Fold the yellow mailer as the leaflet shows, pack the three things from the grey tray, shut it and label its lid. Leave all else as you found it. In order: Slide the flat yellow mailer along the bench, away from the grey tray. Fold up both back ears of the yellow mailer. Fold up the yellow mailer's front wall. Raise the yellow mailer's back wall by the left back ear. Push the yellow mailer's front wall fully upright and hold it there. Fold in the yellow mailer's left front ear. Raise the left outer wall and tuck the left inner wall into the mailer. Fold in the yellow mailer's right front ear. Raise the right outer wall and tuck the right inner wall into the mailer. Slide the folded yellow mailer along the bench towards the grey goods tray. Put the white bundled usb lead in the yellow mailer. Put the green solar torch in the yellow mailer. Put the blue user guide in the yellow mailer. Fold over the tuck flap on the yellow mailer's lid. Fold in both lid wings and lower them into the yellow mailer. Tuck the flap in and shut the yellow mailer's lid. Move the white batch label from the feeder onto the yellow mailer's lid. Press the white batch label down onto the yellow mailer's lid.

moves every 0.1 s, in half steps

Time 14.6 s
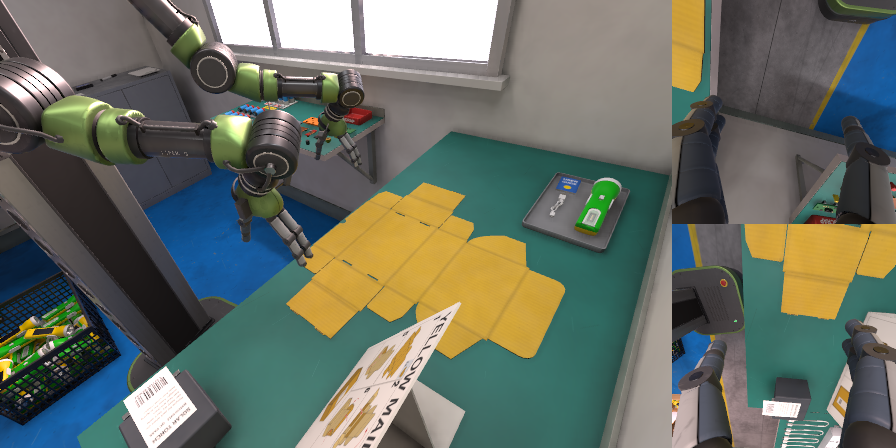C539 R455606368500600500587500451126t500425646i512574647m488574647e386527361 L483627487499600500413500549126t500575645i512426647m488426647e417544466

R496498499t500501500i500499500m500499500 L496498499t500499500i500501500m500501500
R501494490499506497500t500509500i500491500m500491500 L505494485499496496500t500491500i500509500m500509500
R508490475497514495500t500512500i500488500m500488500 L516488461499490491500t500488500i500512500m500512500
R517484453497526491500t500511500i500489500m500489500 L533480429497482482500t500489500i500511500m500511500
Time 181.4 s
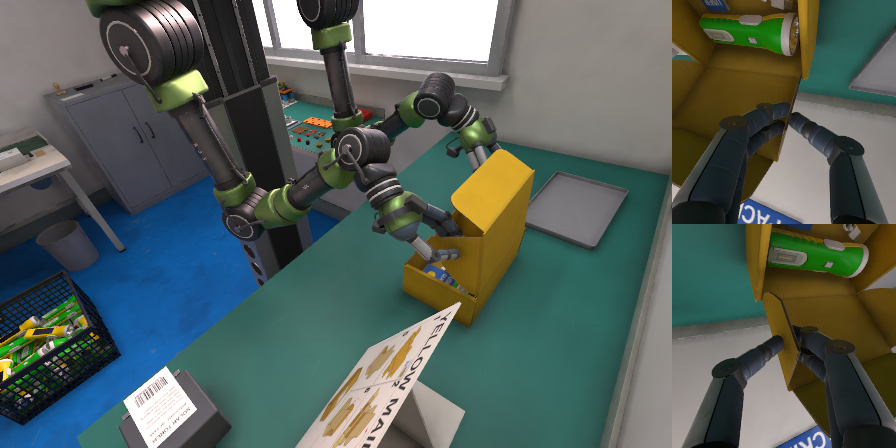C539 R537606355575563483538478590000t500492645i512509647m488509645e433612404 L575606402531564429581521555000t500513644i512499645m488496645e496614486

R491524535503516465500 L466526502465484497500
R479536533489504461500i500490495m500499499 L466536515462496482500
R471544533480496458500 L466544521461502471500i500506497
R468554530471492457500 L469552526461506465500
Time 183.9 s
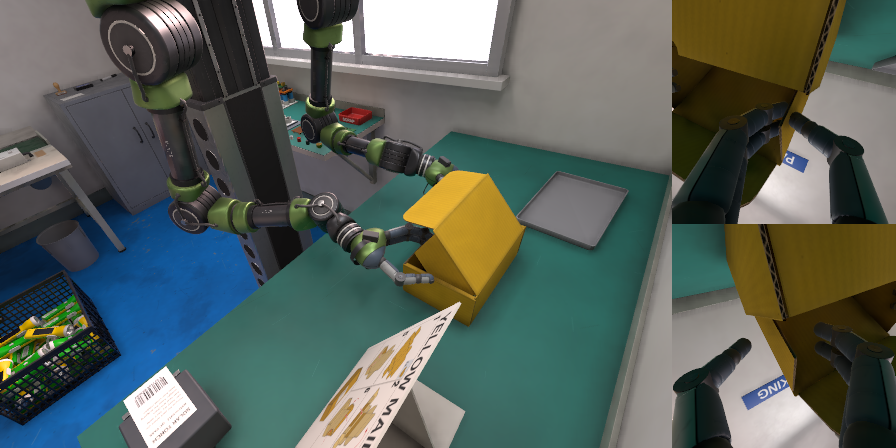C539 R530621364596514476526484595070t500454645i512541647m488542646e397612414 L565621408543514411588515545000t500513644i512498646m488496645e471609516

R494498505500502500500
R487498508
R469496518501506503500
R452494527503510503500
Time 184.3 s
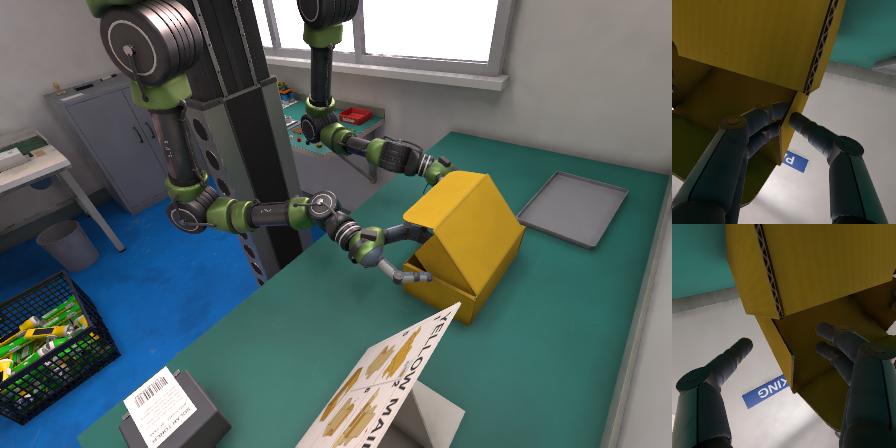C539 R528621365596514475528484595069t500456646i512543647m488543646e395611414 L565621408543514411588515545000t500513644i512498646m488496645e471609516

R438490537502512507500
R432486542500512513500
R438474545491506529500
R450458547482498551500 Li500509495m500504498
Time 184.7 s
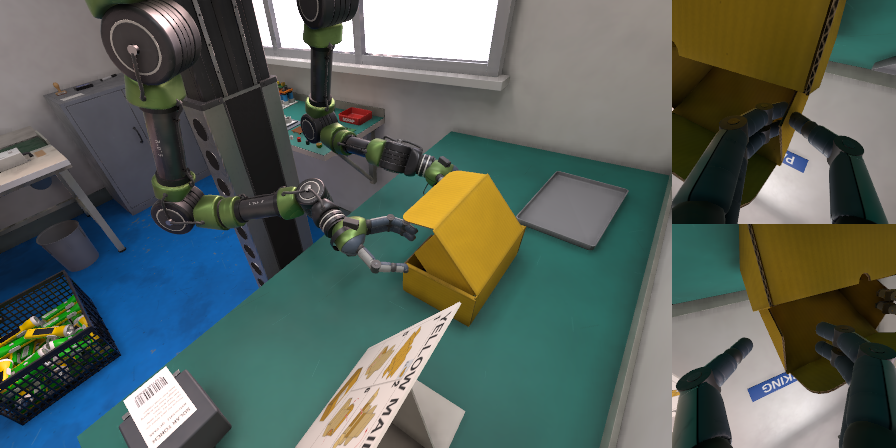C539 R518619371593520469534486593069t500456646i512543647m488543646e386609412 L565621408543514411588515545000t500513644i512498646m488496645e471609516

R467438546474490569500
R480426544473484580500
R503416537476478583500
R528414532482472584500
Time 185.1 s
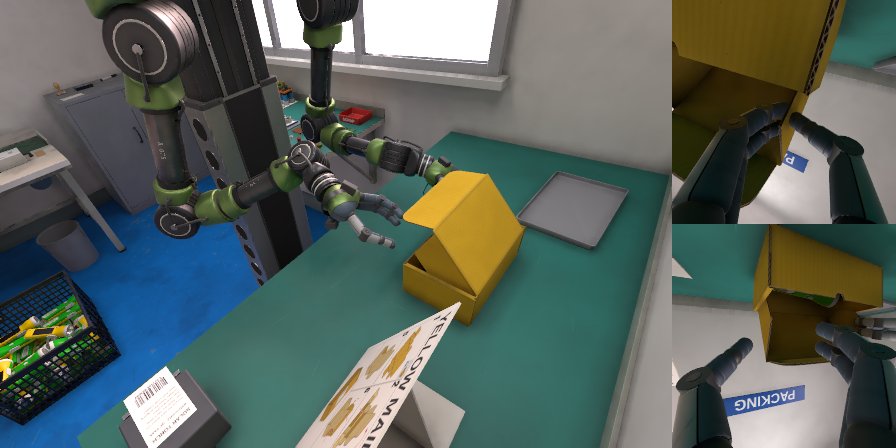C539 R514609378581550469528512595069t500456646i512543647m488543646e392611409 L565621408543514411588515545000t500513644i512498646m488496645e471609516

R555418526486464584500
R577426522489456581500
R589440517492450577500
R593454517494444573500
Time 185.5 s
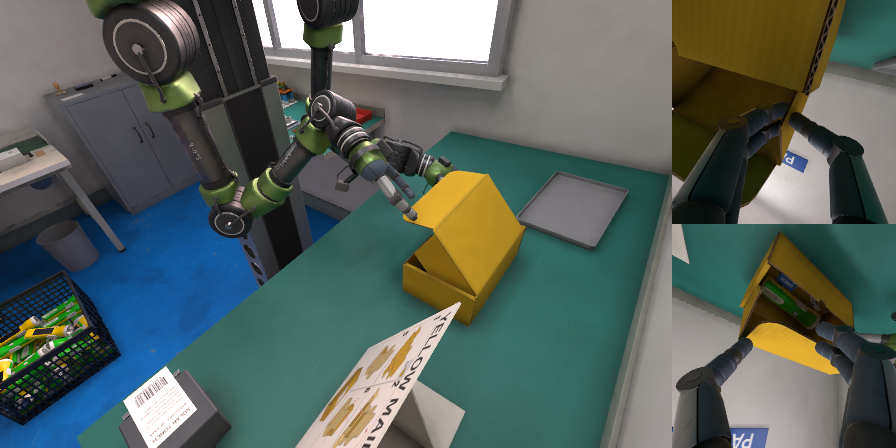C539 R522599382560577478504525597069t500456646i512543647m488543646e426614410 L565621408543514411588515545000t500513644i512498645m488496645e471609516

R589468516495438568500
R584480514499434565500
R576490513500432561500
R569498513502430559500
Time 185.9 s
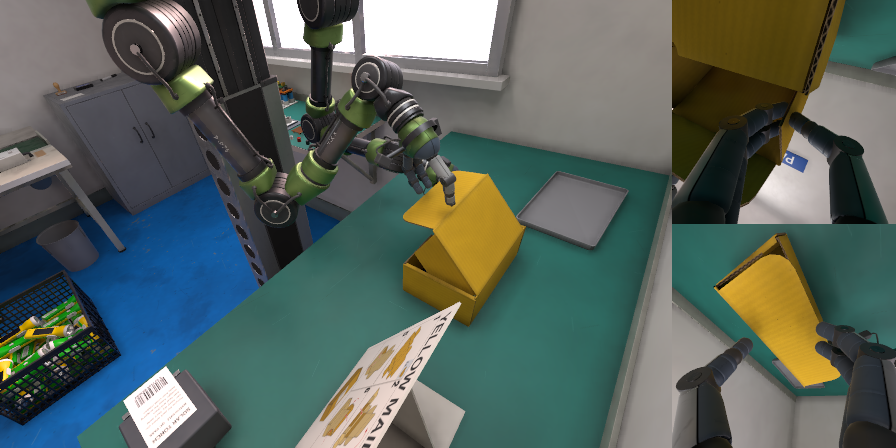C539 R537595385528596493458519589069t500456646i512543647m488543646e454606408 L565621408543514411588515545000t500513644i512498645m488496645e471609516

R558506514502434553500
R547516511505442545500
R535528503503460530500
R523540495503478516500
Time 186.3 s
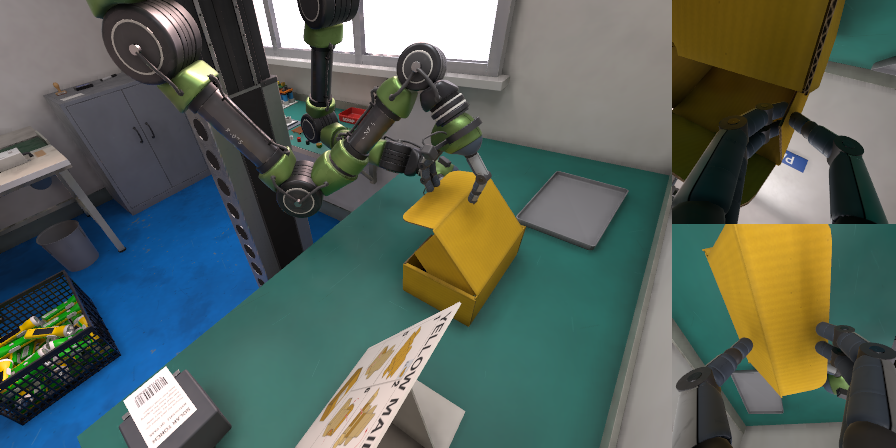C539 R546597387502600499429502570069t500456646i512543647m488543646e467599405 L565621408543514411588515545000t500513644i512498645m488496645e471609516

R516544490
R510542488
R507530492
Li500510494
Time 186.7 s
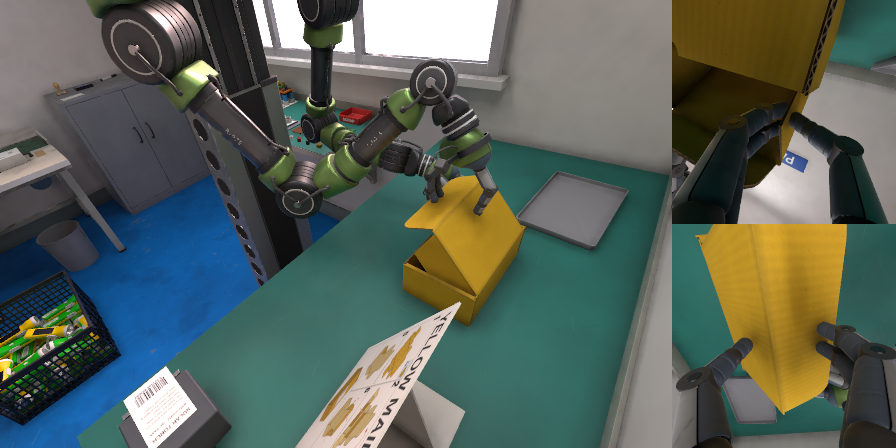C539 R548604386500600500426499567070t500456646i512544647m488543646e466600405 L565621408543514411588515545000t500513644i512498645m488496645e471609516

hold
R499502497i500499500
hold
hold
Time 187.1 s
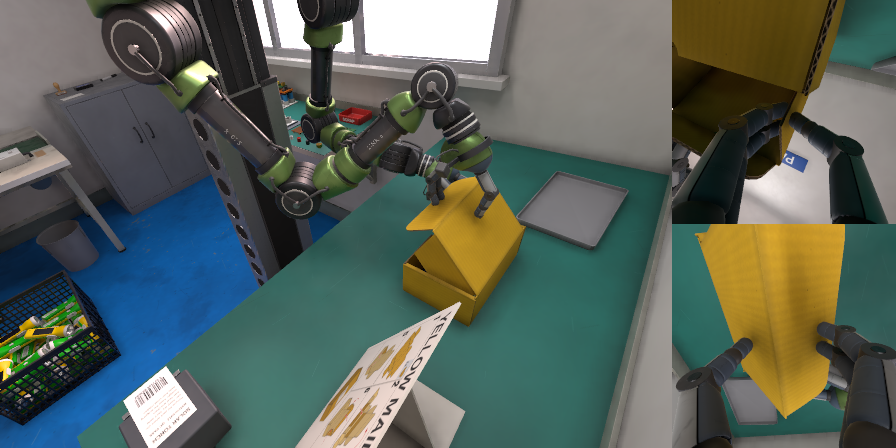C539 R548605386500600500426500567070t500456646i512544647m488543646e466600405 L565621408543514411588515545000t500513644i512498645m488496645e471609516

Ri500498500m500499501
Lt500497499i500506496m500503499
Lt500499500i500502499m500501500
R496500501 Lt500501500i500499500m500499500
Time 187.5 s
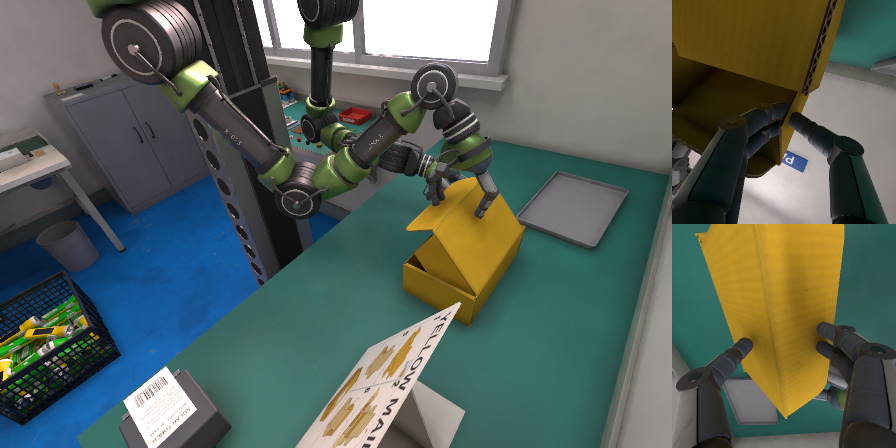C539 R549605386500600500426500567070t500456646i512543647m488543647e466600404 L565621408543514411588515545000t500514644i512497645m488495645e471609516

Lt500503500i500498500m500498500
Rm500499500 Lt500504500i500497500m500496500
Lt500506500i500493500m500492500
Lt500510501i500485501m500487501
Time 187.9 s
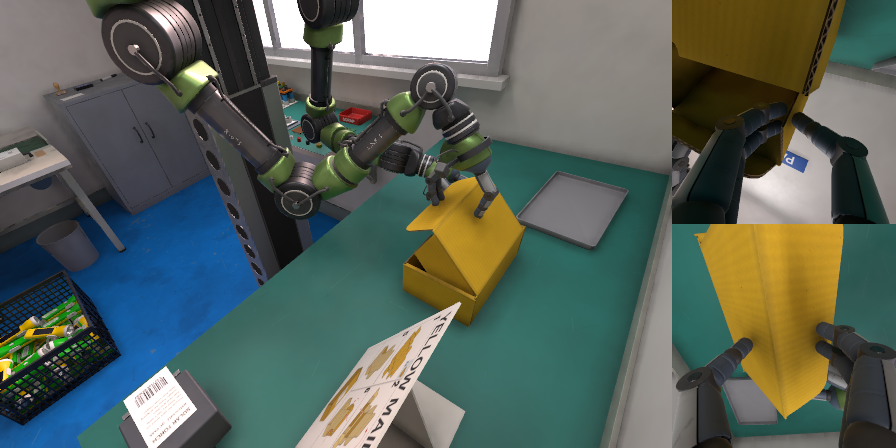C539 R548605386500600501426500568070t500456646i512543647m488543647e466600405 L565621408543514411588515545008t500518644i512494645m488492646e471609516

Lt500511501
R498500499m500499499 Lt500510501i500490501m500492501
Lt500501500
L497498501t500495500m500498500
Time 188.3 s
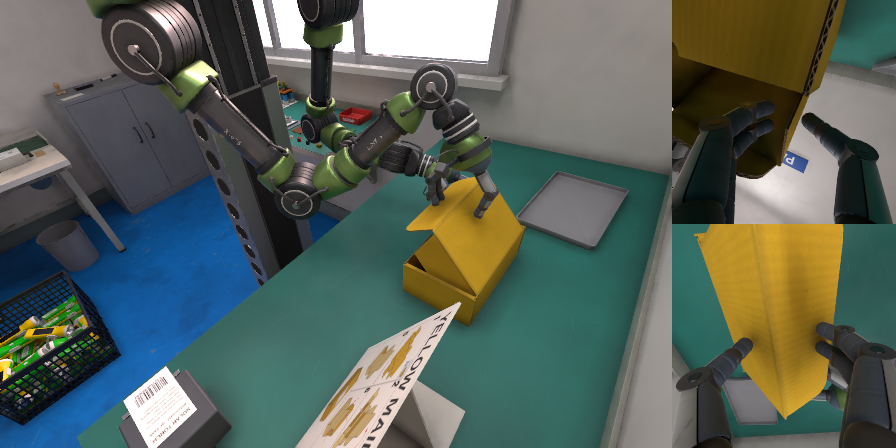C539 R548605386500600501426500568069t500456646i512543647m488543646e466600405 L565621408543514411588515545030t500529645i512481646m488481647e471609516

L494498505t500493500i500498500
R497500501 L488498513499498502500i500499500m500499500
L476496530501494503500
L467492546503490503500
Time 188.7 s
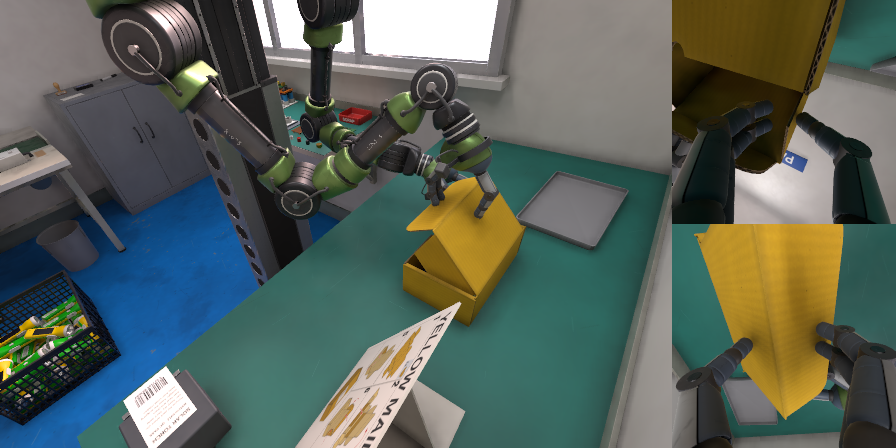C539 R548605386500600500426500567069t500456646i512543646m488542646e466600405 L564621409544514411587516546025t500522645i512480647m488480647e469608518

L461490559503486503500
R496500501m500500501 L465488564505482506500
R495502503498500499500 L477486566506476508500
R495504503497500497500i500500501 L492484567507470513500
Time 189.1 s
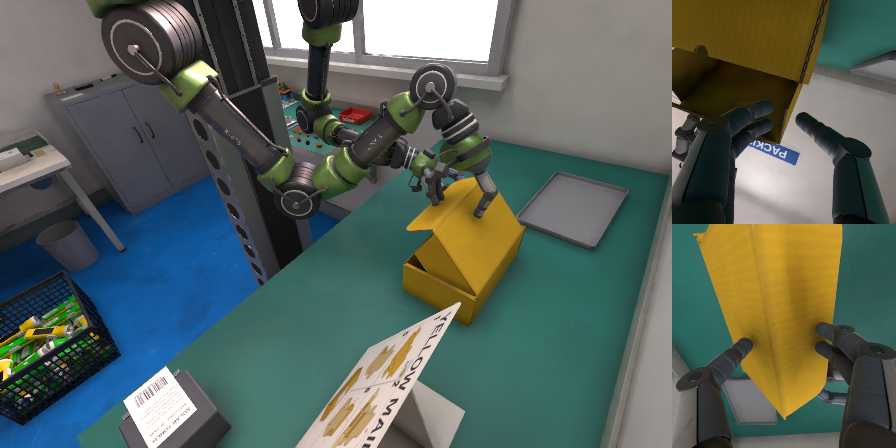C539 R548605386500600500426500567069t500456646i512542646m488542646e466600405 L559620418550517415584517552025t500522645i512480647m488480647e466604527

R495506503 L506482569508466515500
R492506504497500497500m500501500 L513480567508464515500
R492506504497500497500 L515482559508466513500
L512484548507472511500
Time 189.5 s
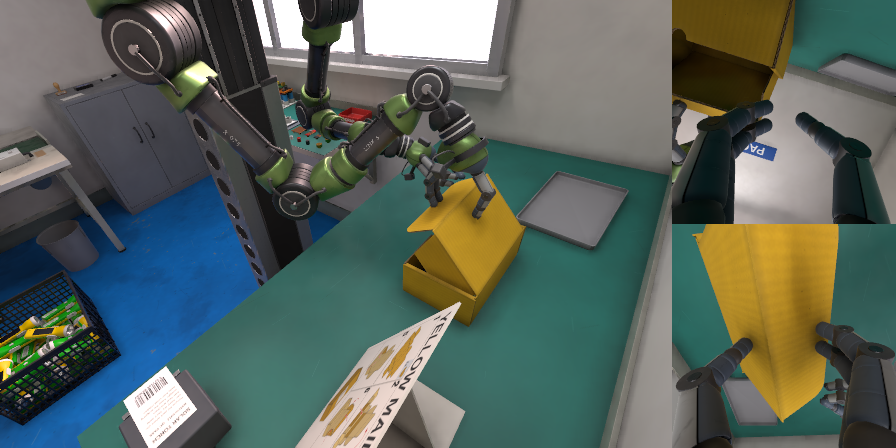C539 R548606386501600499426502567069t500456646i512543647m488543647e464601405 L560617429563525426571520567025t500522645i512480647m488480647e466602531

Ri500501500 L507490530
hold
Ri500501499 L501498504501496503500
L497498501
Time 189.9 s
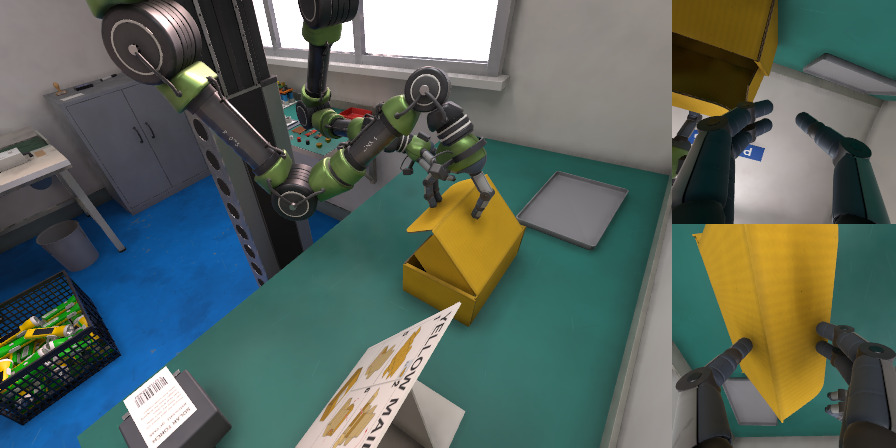C539 R547606387502600498426503567070t500456646i512543647m488543647e463601406 L562616434568529433563521574025t500522645i512480647m488480647e466602531

hold
Rm500499500
Ri500498500m500500499
R498502499495500494500i500490500
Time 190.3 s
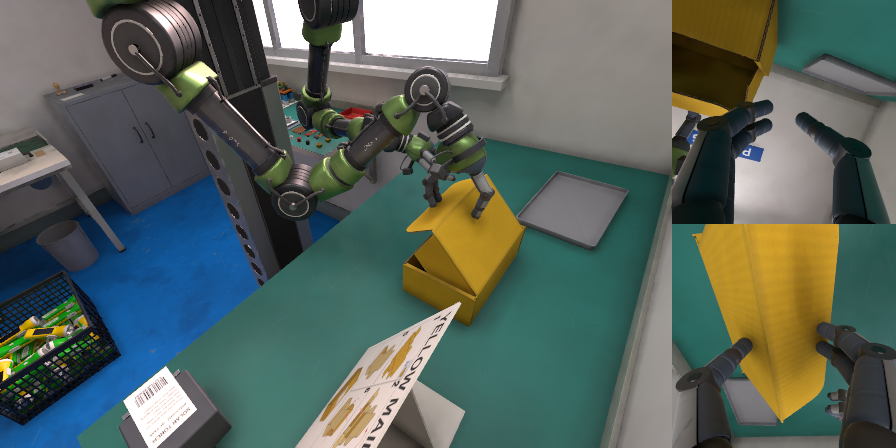C539 R547606387502600498426503567070t500456646i512543646m488543646e463602406 L561616434569530434563522575025t500522645i512480647m488480647e466602531

R498506499492500491500i500488500
R498508499488500486500t500505499i500497500m500496500
R498510499486500485500t500507500m500495501
R500510500486500483500t500509500i500500499m500494501
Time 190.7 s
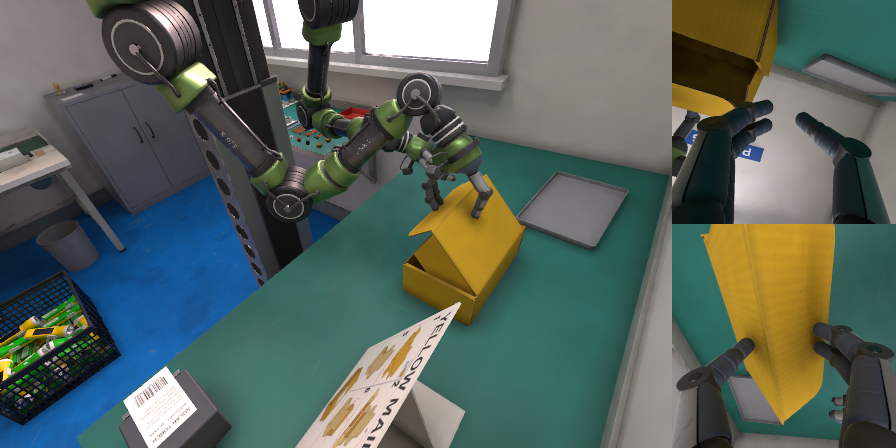C539 R548607386508599493427511567065t500458645i512539646m488541646e460603407 L561616434568530434563521575025t500522645i512480647m488480647e466602531

R500510500486500485500t500507500i500496500m500495500
R500508500486500485500i500494500m500494500
R498508499488500486500t500505499i500494500m500493499
R498506499487498488500i500494500
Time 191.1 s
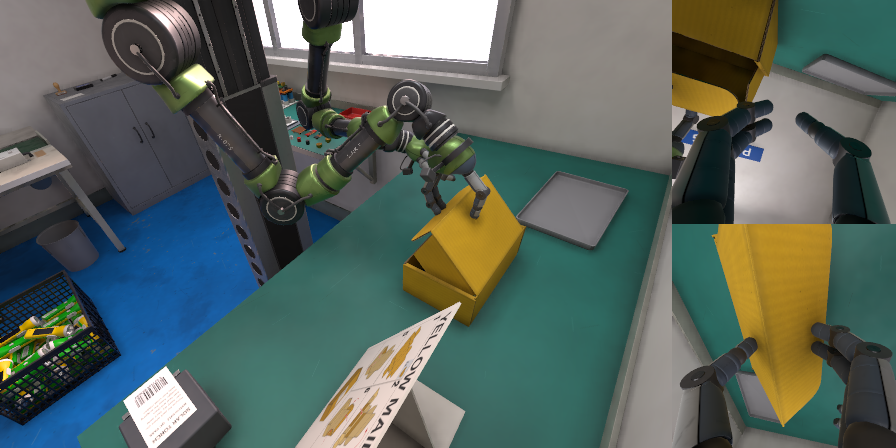C539 R548608386517597485428523566058t500462645i512537646m488537646e455606408 L561616434569530434563521575025t500522645i512480647m488480647e466602531

R500506500489498488500t500505500
R500506500489500488500t500506500i500495500m500495500
R498508499490500486500
R495512503488500486500
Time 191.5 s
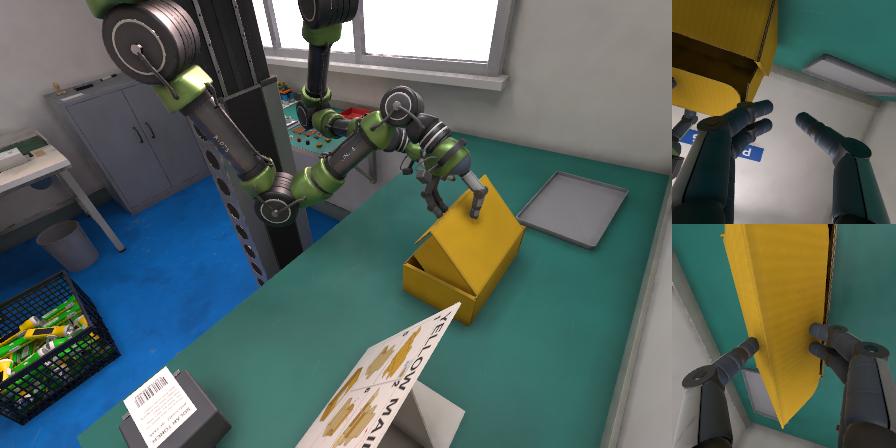C539 R548609386522595480430530564054t500464645i512535646m488535646e451608409 L561616434569530434563521575025t500522645i512480647m488480647e466602531

R492518506486500485500
R489524509485500483500
R486530510481500479500
R485534514481500479500t500505499i500494499m500495499
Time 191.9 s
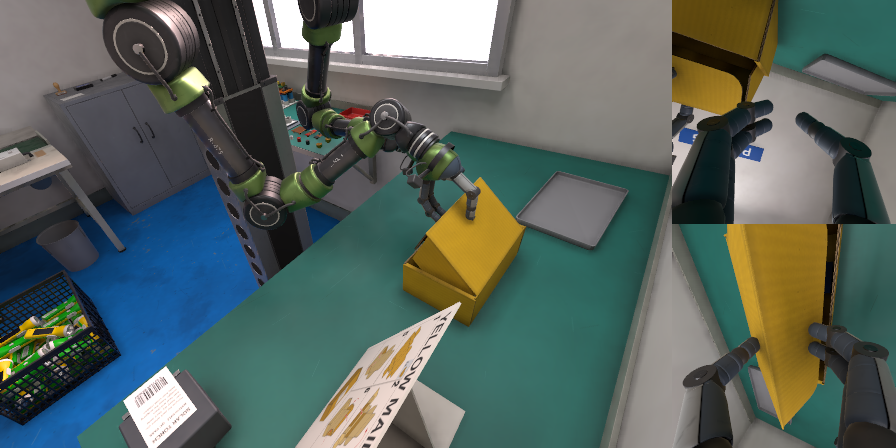C539 R547612387531591472433541562052t500465645i512535647m488535646e443610411 L561616434569530434563521575025t500522645i512480647m488480647e466602531

R483536514479500479500
R483536514481498479500
R483536514481498479500
R486528512485498483500
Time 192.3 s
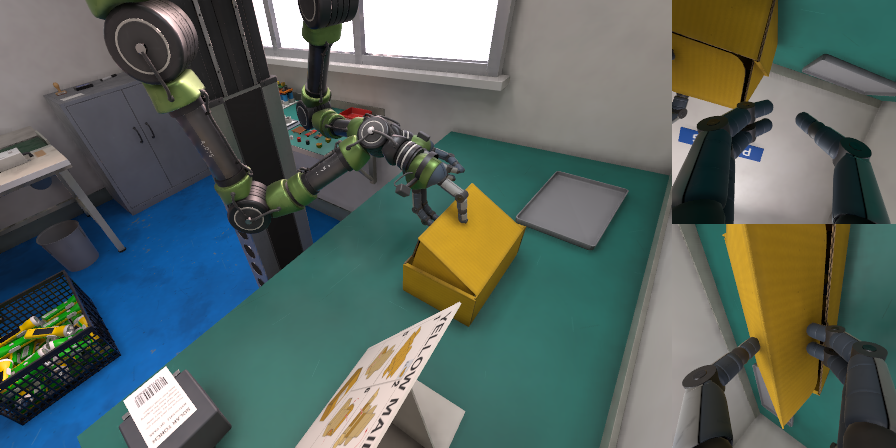C539 R545617389542582462439557555050t500465645i512533646m488532646e432613411 L561616434569530434563521575025t500522645i512480647m488480647e466602531

R491518508
Ri500497500m500498501
hold
hold
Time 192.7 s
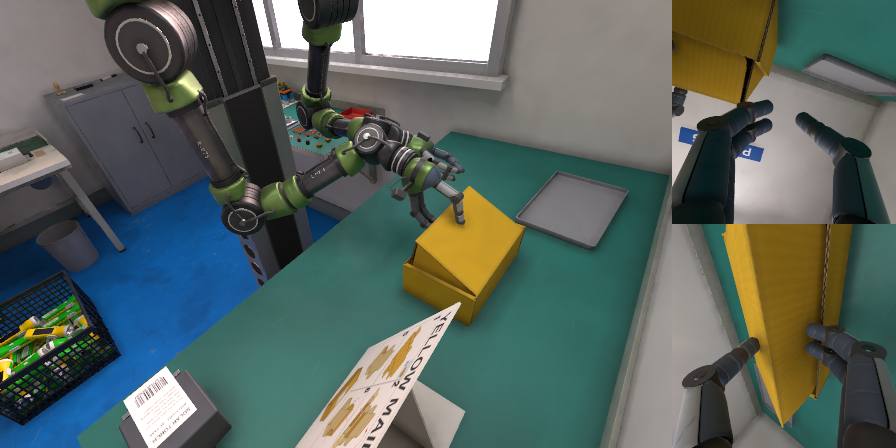C539 R544619389545580460441560554050t500465645i512532646m488532647e428613411 L561616434569530434563521575025t500522645i512480647m488480647e466602531

R497502501505500506500t500506500m500498500
R495504503511502512500t500503500i500499500m500499500
R494504505517502518500t500499500i500501500m500501500
R492506506524500524500
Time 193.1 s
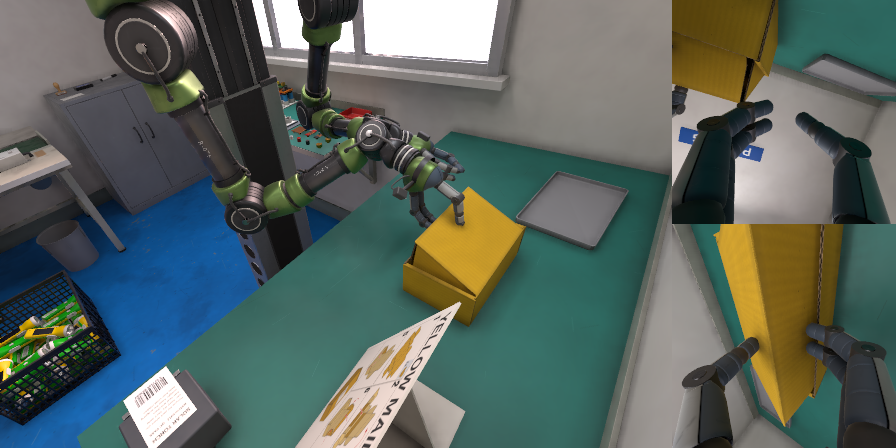C539 R544619390540585464438553557052t500463645i512532646m488533647e430613411 L561616434569530434563521575025t500522645i512480647m488480647e466602531

R492508506526500529500t500501500
R492506506528498530500t500502500
R492508506526500529500
R491508508526500529500
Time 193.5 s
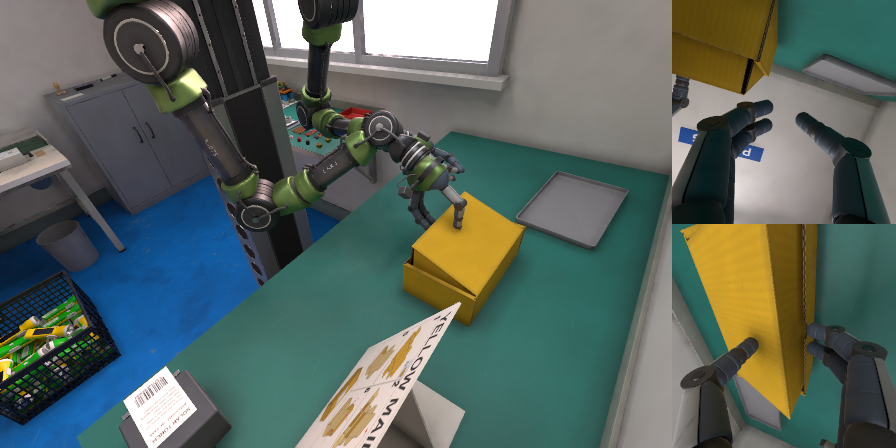C539 R542621391526594477431534563053t500463645i512533646m488533647e437612411 L561616434569530434563521575025t500522645i512480647m488480647e466602531

R489512509525500529500t500503500
R489514509523500526500
R486520510521500521500t500504500
R486522512517500518500t500505500
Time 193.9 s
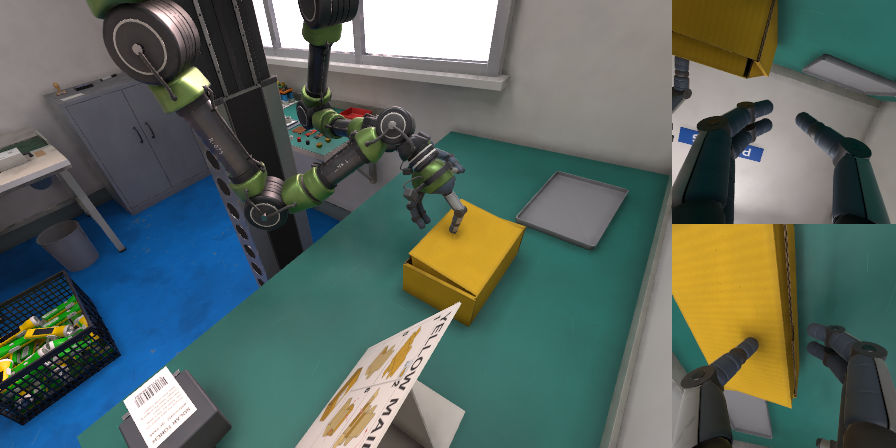C539 R541623393512599489427517566053t500463645i512533646m488533647e443610410 L561616434569530434563521575025t500522645i512480647m488480647e466602531

R486522512514500515500t500505499
R487518508512500514500
R492512506
hold
